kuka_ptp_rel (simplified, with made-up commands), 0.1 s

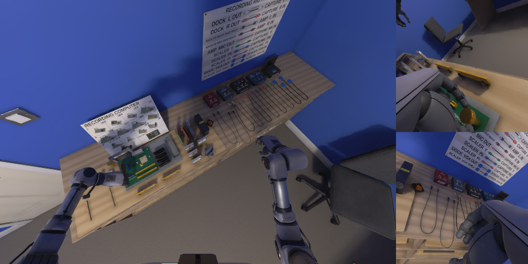R joints -7 18 124 14 -78 9, 433 -331 247, 0 0 -100, 100 2 0, 32, tips 15 23 124, 23 70 125, 5 70 126, -13 70 122, -33 70 109. L joints -17 46 88 85 -75 -100, 264 445 75, 0 0 -100, -4 100 0, 15, tips 14 -26 123, 22 -68 125, 5 -44 63, -12 -42 57, -28 -39 52. Torso joints 776. Base. Head 0 66. Camera 220 0 926, 41 0 -91, 0 -100 0

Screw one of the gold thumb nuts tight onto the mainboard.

R: PTP_REL {A1 0.08, A2 0.11, A3 -0.04, A4 0.07, A5 0.00, A6 0.04}
R: GRIP(31.9)
L: PTP_REL {A1 -4.77, A2 1.93, A3 2.95, A4 1.55, A5 10.57, A6 9.21}
L: GRIP(15.5)
L: SET_thumb({thumb_x 0.0, thumb_y -0.6, thumb_z 0.9})
L: SET_middle({middle_x 0.0, middle_y -1.0, middle_z 2.0})
L: SET_ring({ring_x 0.0, ring_y 0.0, ring_z 2.0})
L: SET_little({little_x 0.0, little_y 0.0, little_z 2.0})
